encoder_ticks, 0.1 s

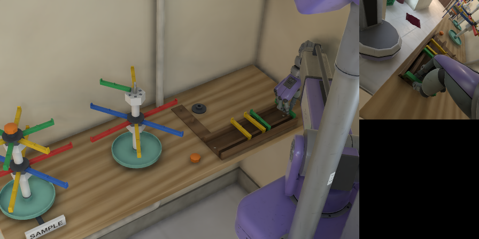R joints 43 77 214 19 -97 -137, 525 -387 44, 1 -17 -98, -6 98 -17, 7, tips 15 36 122, 23 58 122, 6 57 123, -8 29 70, -16 30 60. Torso joints 660. Base. Camera -457 808 1297, 61 -44 -66, -56 -83 3
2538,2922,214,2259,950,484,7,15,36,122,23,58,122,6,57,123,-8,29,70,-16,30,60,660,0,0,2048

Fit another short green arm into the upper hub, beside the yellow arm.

2536,2930,211,2259,943,488,0,17,58,112,21,48,119,5,45,117,-8,28,66,-16,30,60,660,0,0,2048
